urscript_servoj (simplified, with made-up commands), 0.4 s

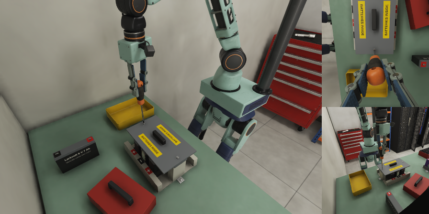R joints 42 22 50 93 -18 73 82, 501 -34 289, -1 0 -100, 95 32 -1, 31. Torso joints 402. Base. Camera 747 485 636, -44 -66 -61, -83 55 0
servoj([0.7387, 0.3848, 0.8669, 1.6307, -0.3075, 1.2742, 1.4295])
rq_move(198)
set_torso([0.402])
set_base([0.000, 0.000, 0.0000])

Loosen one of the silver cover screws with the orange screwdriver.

servoj([0.8216, 0.4573, 1.0236, 1.6173, -0.4031, 1.3060, 0.7767])
rq_move(254)
set_base([0.000, 0.000, -0.0001])
